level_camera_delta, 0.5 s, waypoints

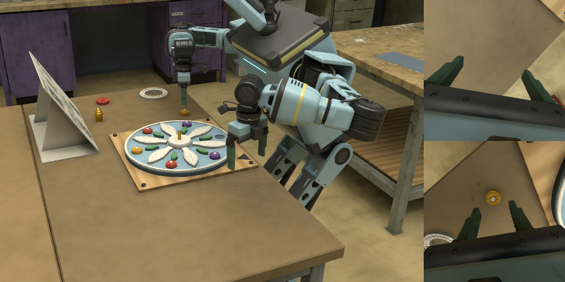R -103 764 1858, -1 100 1, 7 1 -100, 53. L 107 691 1239, 1 100 0, 76 -1 65, 110. Base. Camera 835, 1 46 89, 100 -1 0

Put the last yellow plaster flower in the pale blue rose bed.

R502552503500500500500 L500500500 B500500500
